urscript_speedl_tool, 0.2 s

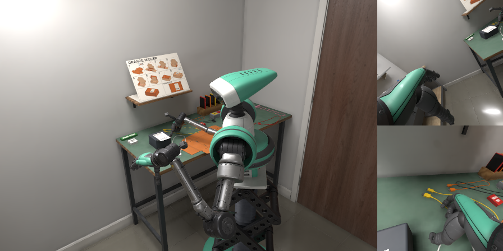R -166 892 1805, -41 91 2, 7 1 100, 47, tips 15 4 123, 15 89 124, 7 44 74, -10 41 65, -22 39 59. L -192 634 919, -20 96 18, 72 27 -64, 96, tips 15 12 123, 21 -106 124, 4 -106 125, -13 -107 122, -28 -104 102. Base. Camera 1763, -2 42 91, 100 4 0

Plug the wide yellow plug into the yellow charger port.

speedl(in_tool([0.046, 0.158, 0.042, 0.00, 0.00, 0.00]), a=5) # right
rq_move(129) # right
set_thumb([0.000, 0.000, 0.000]) # right
set_index([0.000, 0.000, 0.000]) # right
set_middle([0.000, 0.000, 0.000]) # right
set_ring([0.000, 0.000, 0.000]) # right
set_little([0.000, 0.000, 0.000]) # right
speedl(in_tool([0.000, 0.000, 0.000, 0.00, 0.00, 0.00]), a=5) # left
rq_move(0) # left
set_thumb([0.000, 0.000, 0.000]) # left
set_index([0.000, 0.000, 0.000]) # left
set_middle([0.000, 0.000, 0.000]) # left
set_ring([0.000, 0.000, 0.000]) # left
set_little([0.000, 0.000, 0.000]) # left
set_base([0.000, 0.000, 0.00])
